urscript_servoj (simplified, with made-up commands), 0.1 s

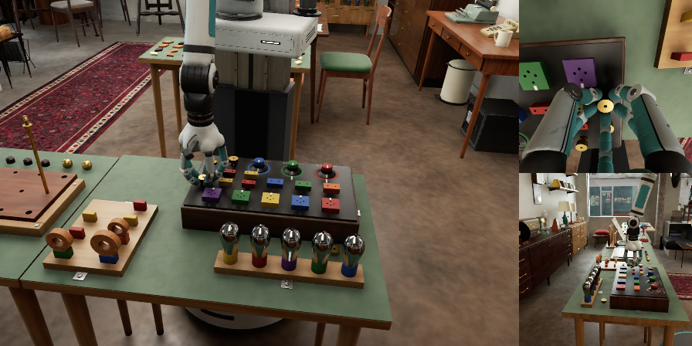R joints -8 45 118 0 17 145, 488 61 94, 0 0 -100, -73 -68 0, 28, tips 0 -22 146, 21 -7 146, 13 17 146, -13 17 146, -20 -7 146. Torso joints 812. Base. Camera 1265 424 633, -82 -23 -53, -29 96 3
servoj([-0.1404, 0.7842, 2.0641, -0.0062, 0.2953, 2.5384])
rq_move(211)
set_thumb([0.000, -0.022, 0.146])
set_index([0.021, -0.007, 0.146])
set_middle([0.013, 0.017, 0.146])
set_ring([-0.013, 0.017, 0.146])
set_little([-0.020, -0.007, 0.146])
set_torso([0.812])
set_base([0.000, 0.000, 0.0000])

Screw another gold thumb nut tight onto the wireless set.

servoj([-0.1363, 0.7847, 2.0622, 0.0155, 0.2961, 2.0550])
rq_move(199)
set_thumb([0.000, -0.025, 0.146])
set_index([0.024, -0.008, 0.146])
set_middle([0.015, 0.021, 0.146])
set_ring([-0.015, 0.021, 0.146])
set_little([-0.024, -0.008, 0.146])
